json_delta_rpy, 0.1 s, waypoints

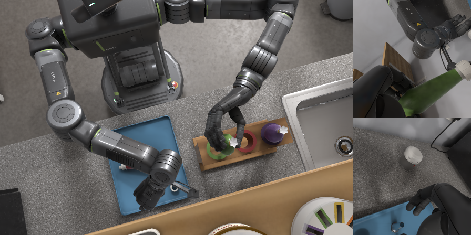R 636 -12 978, -1 0 -100, 64 -77 -1, 39, tips 15 20 125, 24 74 126, 6 74 125, -10 40 66, -21 39 59. L 547 218 1241, 99 -15 1, 15 99 -7, 30, tips 10 -27 122, 20 -73 125, 4 -71 126, -12 -65 121, -28 -69 109. Base. Camera 563 91 1913, -17 4 -99, 26 97 -1

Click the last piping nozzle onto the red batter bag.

{"right": {"position": {"x": -0.1, "y": 0.3, "z": -2.1}, "rotation": {"roll": 0.2, "pitch": 0.1, "yaw": -0.2}, "grip": 0.37, "thumb": {"thumb_x": 0.0, "thumb_y": 3.0, "thumb_z": 0.0}, "index": {"index_x": -1.0, "index_y": -4.0, "index_z": 0.0}, "middle": {"middle_x": 0.0, "middle_y": -2.0, "middle_z": 0.5}, "ring": {"ring_x": -0.1, "ring_y": 0.2, "ring_z": -0.4}, "little": {"little_x": 0.5, "little_y": 0.9, "little_z": -0.1}}, "left": {"position": {"x": 0.0, "y": 0.5, "z": -3.4}, "rotation": {"roll": -0.3, "pitch": 0.2, "yaw": 0.4}, "grip": 0.16, "thumb": {"thumb_x": 6.1, "thumb_y": -34.0, "thumb_z": -14.3}, "index": {"index_x": 0.2, "index_y": 21.3, "index_z": -6.3}, "middle": {"middle_x": 0.9, "middle_y": 11.3, "middle_z": -3.4}, "ring": {"ring_x": 1.1, "ring_y": 4.3, "ring_z": -1.5}, "little": {"little_x": 0.1, "little_y": 0.1, "little_z": 0.0}}, "base": {"forward": 0.8, "left": 0.5, "turn_left": 0.0}}
